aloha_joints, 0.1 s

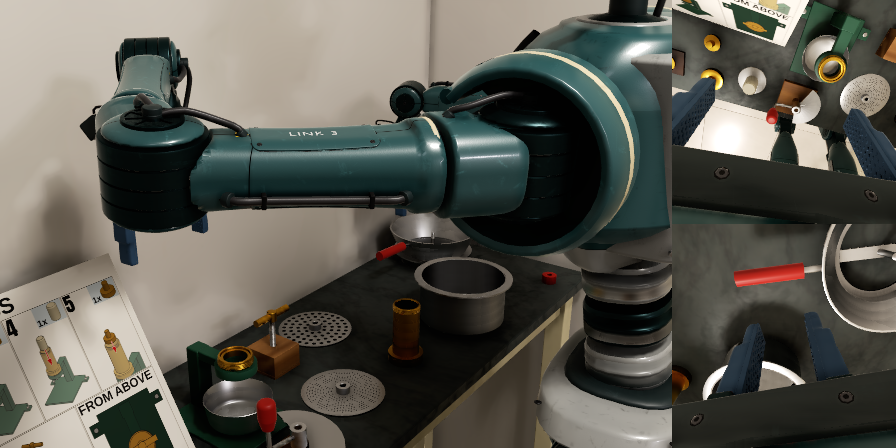R joints 51 55 -50 78 68 -91 16, 500 -409 163, 0 0 -100, 0 -100 0, 35. L joints 93 48 -86 96 -87 96 -132, 486 238 322, 0 0 -100, 0 -100 0, 110. Torso joints 508. Base. Camera -181 873 680, 51 -78 -36, -84 -55 -1
[1.624, 0.839, -1.497, 1.673, -1.524, 1.679, -2.303, 1.00, 0.888, 0.956, -0.881, 1.369, 1.188, -1.592, 0.274, 0.32, 0.508, 0.000, 0.000, 0.000]

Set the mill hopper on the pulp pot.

[1.624, 0.839, -1.497, 1.672, -1.524, 1.679, -2.303, 1.00, 0.877, 0.986, -0.863, 1.206, 1.197, -1.534, 0.094, 0.32, 0.508, 0.000, 0.000, 0.000]
